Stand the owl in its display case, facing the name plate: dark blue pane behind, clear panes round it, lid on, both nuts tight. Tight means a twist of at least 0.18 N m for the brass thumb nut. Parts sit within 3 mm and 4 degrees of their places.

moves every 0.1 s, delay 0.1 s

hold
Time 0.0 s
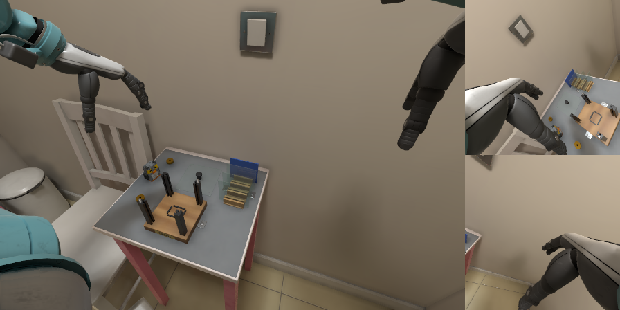C540 R560536311500600500561500579096t515488623i524605624m506606625e591505237 L442552344500600500439500421096t515512623i523394624m506394625e383552296 E538540

hold
Li501500500
Li502500500m501500500
Li502500500m502500500
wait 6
Ri501500500
Ri502500500m501500500
Rm502500500
Rm502500500
hold
Ri501500500
hold
hold
R499496500e501506504 L500497500e503503505
R499488499e500514511 L499489499e508504511
R499482499e498515514 L499482499e511500515
R500480499e495513513 L500479499e511495514
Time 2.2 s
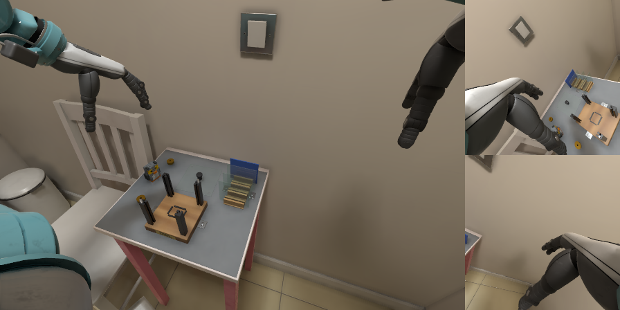C540 R560535312500600500561500579096t515488623i524605624m506606625e592513242 L443552345500600500439500421096t515512623i523394624m506394625e387557301 E538540

R501485500e492514513 L500483500e511495512
R502493502e492519513 L501491502e510501511
Re495517510 Le508505508
hold
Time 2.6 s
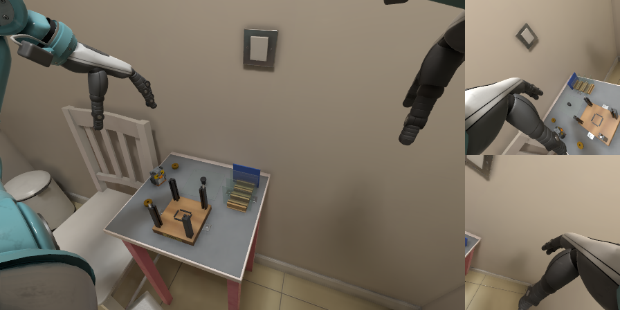C540 R562536314500600500561500579096t515488623i524605624m506606625e590525249 L444552347500600500439500421096t515512623i523394624m506394625e392561307 E538540

hold
hold
hold
B500501501
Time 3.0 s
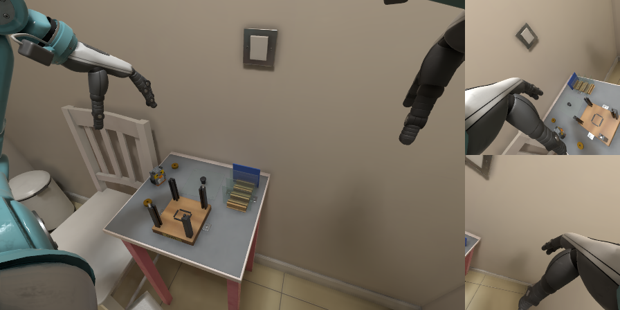C540 R562536314500600500561500579096t515488623i524605624m506606625e590525249 L444552347500600500439500421096t515512623i523394624m506394625e392561308 E538540

B500508506
B499520514
B498533523
B498544531
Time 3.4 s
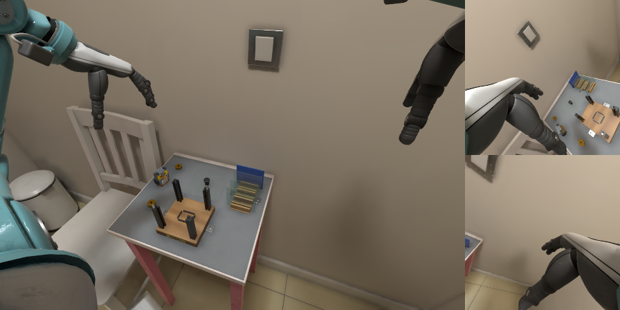C540 R562536314500600500561500579096t515488623i524605624m506606625e590525249 L444552347500600500439500421096t515512623i523394624m506394625e392561308 E538540

B497552537
B496559542
B496562544
B496563545
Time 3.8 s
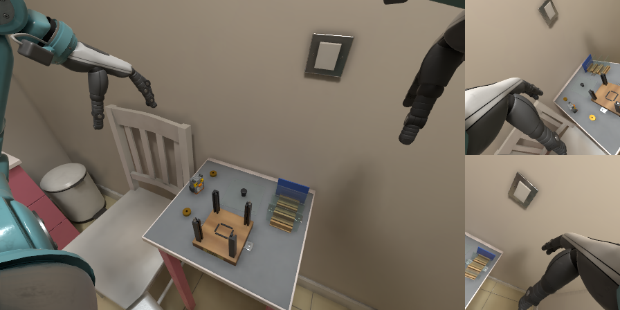C540 R562536314500600500561500579096t515488623i524605624m506606625e590525249 L444552347500600500439500421096t515512623i523394624m506394625e392561307 E538540

B496562544
B496558541
B496551537
B497542531
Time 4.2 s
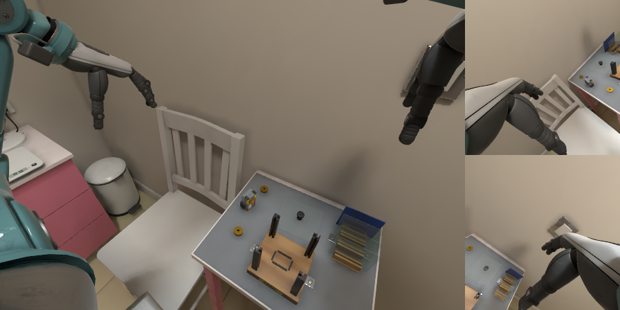C540 R562536314500600500561500579096t515488623i524605624m506606625e591525248 L444552347500600500439500421096t515512623i523394624m506394625e393561307 E538540

B498532523
B499520514
hold
hold
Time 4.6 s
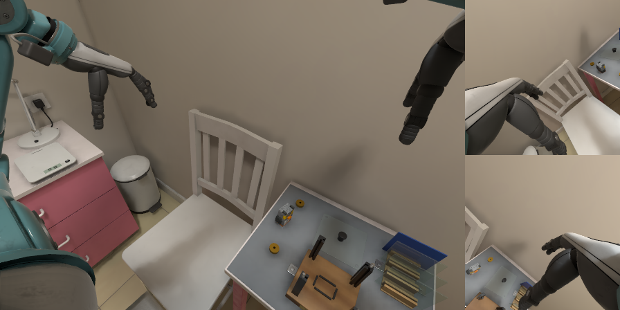C540 R562536314500600500562500579096t515488623i524605624m506606625e591525248 L445552347500600500438500421096t515512623i523394624m506394625e393561307 E538540

hold
hold
hold
hold
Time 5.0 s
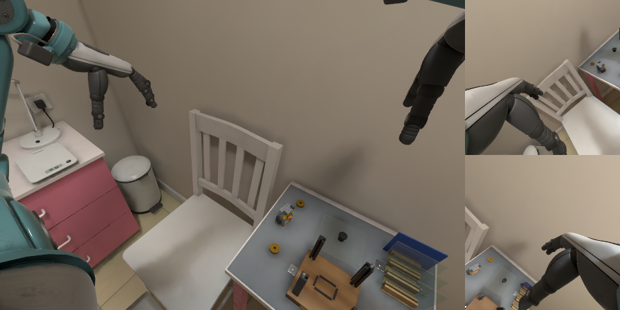C540 R562536314500600500561500579096t515488623i524605624m506606625e590525249 L444552347500600500439500421096t515512623i523394624m506394625e393561307 E538540

hold
E498500
E481504
E452510
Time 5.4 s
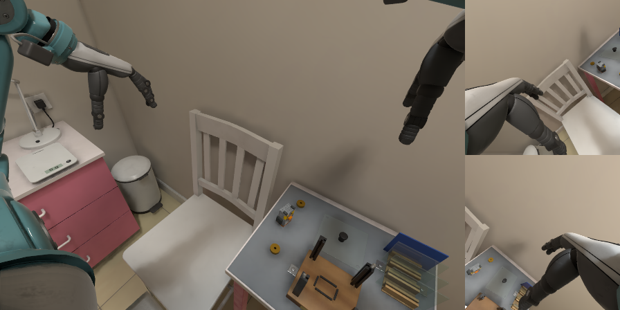C540 R560536315500600500560500580096t515488623i524605624m506606625e590525250 L442552346500600500440500420096t515512623i523394624m506394625e391561305 E537540

E419517
E394522
E387524
E399521
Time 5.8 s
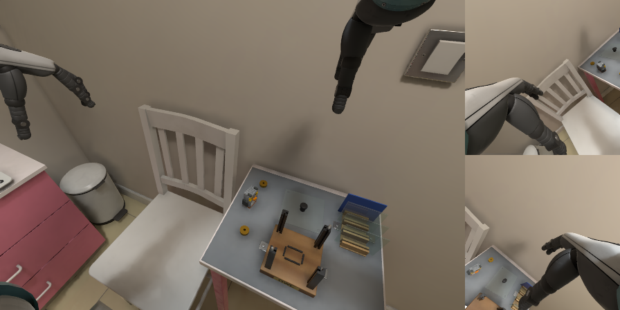C545 R522534333500600500524500597096t515488623i524605624m506606625e574523285 L401550316500600500476500403096t515512623i523394624m506394625e369559259 E514545

E429515
hold
hold
hold
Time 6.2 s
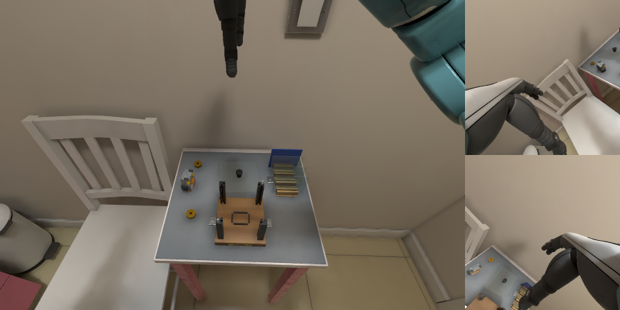C548 R497533336500600500501500600096t515488623i524605624m506606625e559522301 L384549291500600500499500400096t515512623i523394624m506394625e366558228 E501548

hold
hold
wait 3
Le501504505
Le502506510
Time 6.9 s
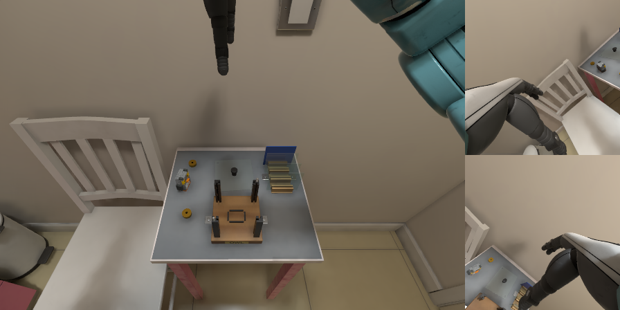C548 R496533336500600500500500600096t515488623i524605624m506606625e558522302 L383549290500600500500500400096t515512623i523394624m506394625e366559227 E500548

R501501501t500502501i500494501m500497500 L501501501500501500500t500498501i500506501m500503500
R504507503t500508501i500489501m500492500e508501500 L509507506500506500500t500492501i500511501m500508500e503508510
R507513505t500512501i500486501m500488500e515500500 L519514512500512500500t500488501i501514501m500512500e503509508
R511520507501500500500t500513501i500488500m500488500e522499499 L530523520500520500500t500487501i501512500m500512500
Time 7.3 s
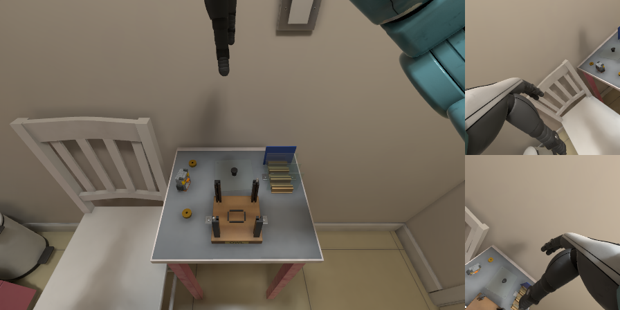C548 R497535337500600500500500600092t515492624i524596626m506601625e561522302 L385551292500600500494500400092t515508624i523404626m506399625e367562231 E500548

R514524509i500489500m500488500e526499498 L539530526500526500500i500511500m500512500
R517528510i500489500m500488500e526503498 L545533529500530500500i500511500m500512500
R518531511501500500500t500503498i500489500m500488500e524511499 L545533530500531500500t500497498i500511500m500512500
R515527510t500507499i500488500m500488500 L537527525501525499500t500493499i500506500m500512500
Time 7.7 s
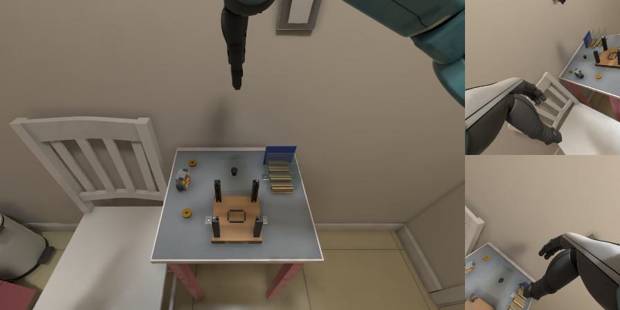C548 R503545341500600501500499600065t515504625i524582626m506585625e572523301 L402563302499600499458499409065t515496625i524418626m506415625e367560233 E500548

R512520507t500510500i500488500m500488500 L527521519501518499500t500490500i500505500m500505500
R510516506t500511500i500487500m500488500 L523517515501515499500t500489500i500503500m500505500
R510516506t500511500i500489500m500488500 L522516514501515499500t500497500e497477510
R510517506501500500500t500511500m500489500 L521516515501514499500t501487498i499509498m500509498e501492517
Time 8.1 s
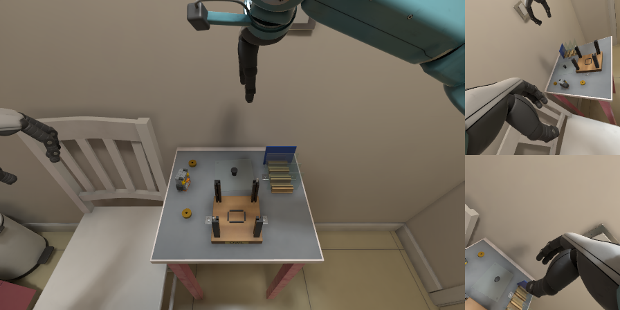C548 R509555344500600502500498600035t515516625i524565626m506568626e577529301 L415573310500600499433499426045t515485625i524425626m506425625e365551236 E500548

R509517506t500511500m500495500 L520516515501514500500t500497500i500501500m501501500e507516526
R509517506t500511500m500496500 L521516515500514500500t500496500i500501500m500501500
R509516507t500501499i500498499 L521516515500514500500t499501501i500496501m500497501
R511518507t501509497i499494498m500493497 L524518517500516500500i500498500e522533534
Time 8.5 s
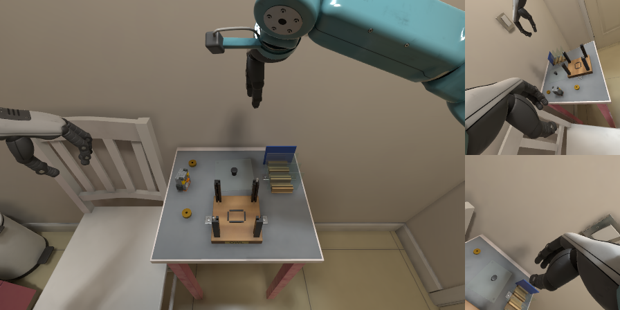C548 R512561347500600503500497600019t515528625i524561626m506562626e581533300 L422579316500600499421499439038t516480624i524428625m506427625e369559248 E500548

R515526509501500500500t500503500i500499500m500499500 L534525522500523500500
R519533512i500502501 L544532529500529500500
R521537514501500500500t499501501m500503501 L548535532500531500500
R521536514502500501500t500506499i499498499m500498499 L548535531501532500500e546514548
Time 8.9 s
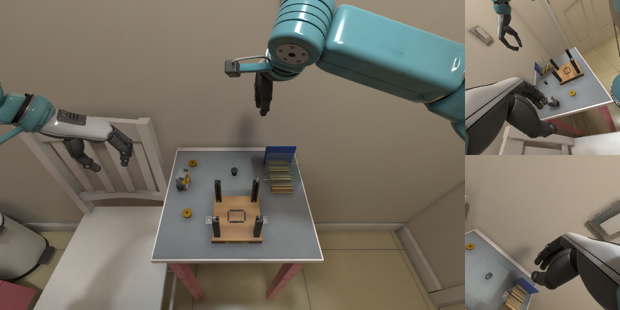C548 R520575352500600504500496600014t515531624i524560626m506560625e587541298 L440592328500600499403500476039t515481625i524426625m506426625e385572268 E500548

R521536513t500502500i500501500m500501500 L547535530501532500500e549507545
R521536513501501500500i500501500 L544535529501529500500
R521536513501501500500 L536533524501524500500
R520536512502500500500 L525529517501517500500
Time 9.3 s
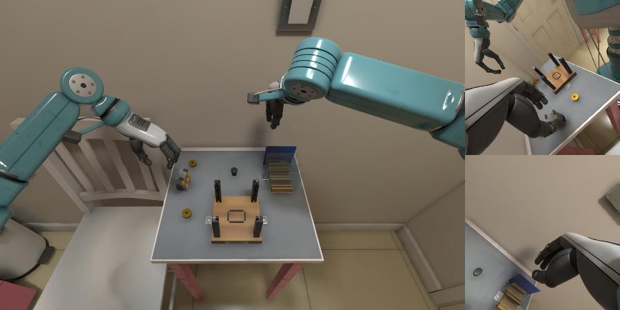C548 R528590357500600506501494600013t515533624i523561625m506561625e593549295 L458607339500600499402500518039t515481625i524426625m506426625e406574285 E500548

R519533511 L514521509501509500500
R516531510 L505514504500504500500
R512527508501500500500 L501507502
R508523506 L500503501
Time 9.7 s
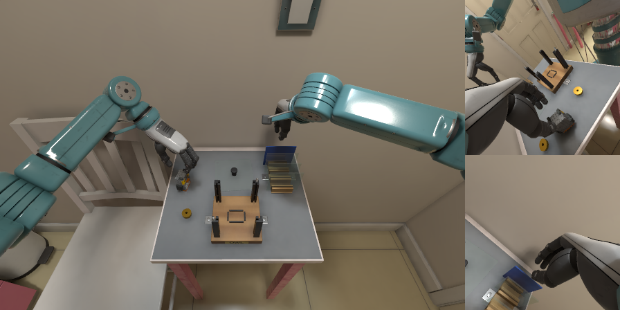C548 R535603362500600507500493600013t515533624i523561625m506561625e596555292 L462614342500600499404500527039t515481625i524426625m506426625e412574289 E500548

R505516503
R502511501
R501507501
R500505501
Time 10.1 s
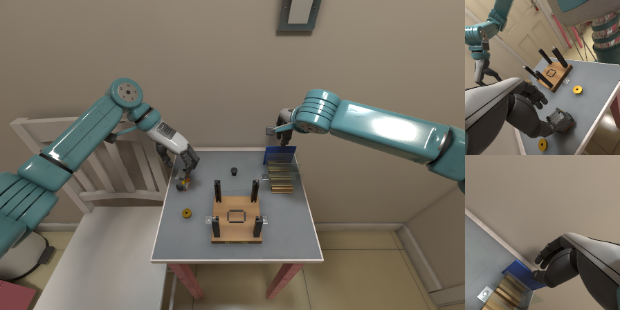C548 R537608363500600508500492600013t515533624i523561625m506561625e596558291 L462614342500600500404500527039t515481625i524426625m506426625e412575289 E500548

hold
R500501500
hold
hold
R500508499 L500512499500499500500t500498500i500501500m500501500
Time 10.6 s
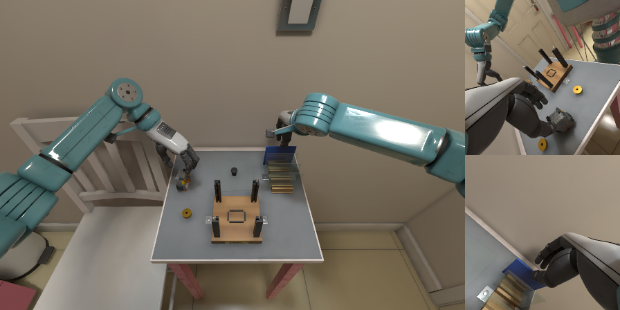C548 R537609363500600508500492600013t515533624i523561625m506561625e596558291 L462614342500600500404500527039t515481625i524426625m506426625e412575289 E500548

R499515498t500502500i500497500m500497500 L499523499501498500500t500492500i500506500m500507500
R499518499t500504500i500495500m500495500 L499527499t500487500i500512500m500512500
R500514500t500504500i500495500m500495500 L499522500500499500500t500488500i500512500m500512500
R500508500t500504500i500495500m500495500 L500514500t500497499i500501500m500501499
